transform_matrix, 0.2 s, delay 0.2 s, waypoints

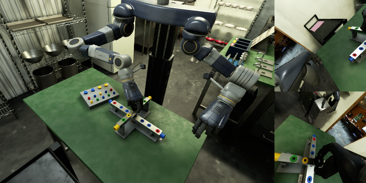R 396 64 974, 0 0 -100, 50 86 0, 38, tips 15 20 124, 24 73 125, 6 74 125, -10 43 56, -22 42 51. L 442 377 1058, 0 -1 -100, -94 35 -1, 37, tips 15 -21 125, 23 -72 125, 6 -73 125, -10 -40 66, -21 -39 60. Base. Camera 881 302 1527, -69 -33 -64, -48 88 6
right matrix: -0.863 0.505 -0.001 0.396 0.505 0.863 -0.004 0.064 -0.001 -0.004 -1.000 0.974; gripper: 0.038; thumb: 0.015 0.020 0.124; index: 0.024 0.073 0.125; middle: 0.006 0.074 0.125; ring: -0.010 0.043 0.056; little: -0.022 0.042 0.051
left matrix: -0.347 -0.938 0.004 0.442 -0.938 0.347 -0.007 0.377 0.005 -0.007 -1.000 1.058; gripper: 0.037; thumb: 0.015 -0.021 0.125; index: 0.023 -0.072 0.125; middle: 0.006 -0.073 0.125; ring: -0.010 -0.040 0.066; little: -0.021 -0.039 0.060
base: 0.000 0.000 0.000

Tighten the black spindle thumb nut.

right matrix: -0.998 -0.067 0.007 0.396 -0.067 0.998 -0.004 0.064 -0.007 -0.004 -1.000 0.974; gripper: 0.043; thumb: 0.015 0.017 0.124; index: 0.024 0.076 0.125; middle: 0.006 0.076 0.125; ring: -0.010 0.041 0.064; little: -0.022 0.041 0.056
left matrix: -0.353 -0.935 0.006 0.442 -0.936 0.353 0.000 0.377 -0.002 -0.006 -1.000 1.059; thumb: 0.015 -0.020 0.124; middle: 0.006 -0.073 0.126; ring: -0.010 -0.040 0.065
